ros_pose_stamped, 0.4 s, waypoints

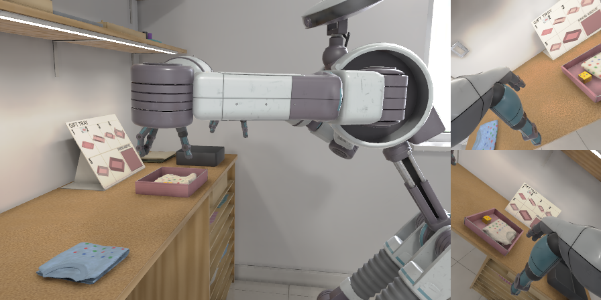R 519 -525 212, 14 2 -99, 98 10 15, 119, tips 21 -13 152, 30 130 153, 5 130 155. L 648 -35 207, 4 -1 -100, -100 4 -4, 119, tips 22 14 152, 30 -130 154, 6 -130 155. Base. Camera 281 1144 428, 15 -97 -17, -99 -15 0
right_pose: {position: {x: 0.5189, y: -0.5249, z: 0.2119}, orientation: {x: 0.669, y: 0.740, z: 0.056, w: 0.047}}
right_gripper: {position: 0.1190}
right_thumb: {thumb_x: 0.0213, thumb_y: -0.0134, thumb_z: 0.1519}
right_index: {index_x: 0.0301, index_y: 0.1296, index_z: 0.1533}
right_middle: {middle_x: 0.0053, middle_y: 0.1304, middle_z: 0.1550}
left_pose: {position: {x: 0.6478, y: -0.0345, z: 0.2070}, orientation: {x: -0.694, y: 0.720, z: -0.016, w: 0.013}}
left_gripper: {position: 0.1190}
left_thumb: {thumb_x: 0.0217, thumb_y: 0.0138, thumb_z: 0.1519}
left_index: {index_x: 0.0301, index_y: -0.1296, index_z: 0.1536}
left_middle: {middle_x: 0.0056, middle_y: -0.1299, middle_z: 0.1548}
base: {forward: 0.0000, left: 0.0000, turn_left: 0.000}

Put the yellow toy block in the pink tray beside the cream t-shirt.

right_pose: {position: {x: 0.5189, y: -0.5251, z: 0.2117}, orientation: {x: 0.669, y: 0.740, z: 0.055, w: 0.047}}
right_thumb: {thumb_x: 0.0212, thumb_y: -0.0136, thumb_z: 0.1525}
right_index: {index_x: 0.0300, index_y: 0.1303, index_z: 0.1540}
right_middle: {middle_x: 0.0054, middle_y: 0.1306, middle_z: 0.1549}
left_pose: {position: {x: 0.6389, y: 0.0402, z: 0.2093}, orientation: {x: -0.697, y: 0.717, z: -0.017, w: 0.018}}
left_thumb: {thumb_x: 0.0218, thumb_y: 0.0143, thumb_z: 0.1524}
left_index: {index_x: 0.0300, index_y: -0.1295, index_z: 0.1537}
left_middle: {middle_x: 0.0057, middle_y: -0.1295, middle_z: 0.1548}
base: {forward: 0.0000, left: 0.0001, turn_left: 0.000}
